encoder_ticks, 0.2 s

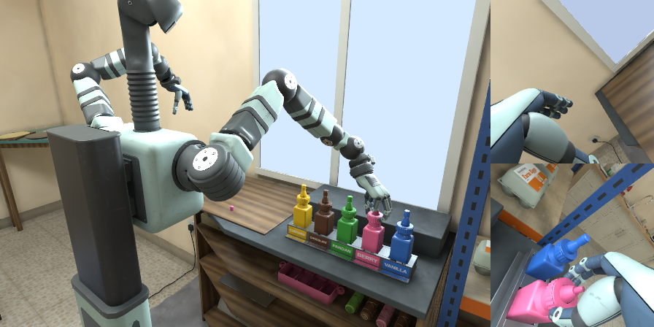R joints 128 -3 -23 92 23 -43 84, 473 -440 156, 0 0 -100, -39 -92 0, 35, tips 11 15 105, 20 63 105, 6 63 105, -8 36 47. L joints 170 53 47 109 81 -17 -35, 441 332 394, 0 0 -100, -99 -17 0, 81, tips 13 10 103, 18 -89 104, 3 -89 105, -11 -90 102. Torso joints 702. Base. Camera -389 -678 593, 73 61 -32, 63 -77 -2
3510,2013,1786,3096,2313,1558,3002,35,11,15,105,20,63,105,6,63,105,-8,36,47,3982,2655,2588,3289,2972,1856,1650,81,13,10,103,18,-89,104,3,-89,105,-11,-90,102,702,0,0,2048

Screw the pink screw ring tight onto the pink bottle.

3428,2068,1801,2908,2410,1288,3162,21,13,33,101,19,54,104,5,55,103,-8,36,47,3982,2656,2588,3289,2973,1855,1650,81,13,10,103,18,-89,104,3,-89,105,-11,-90,102,702,0,0,2048
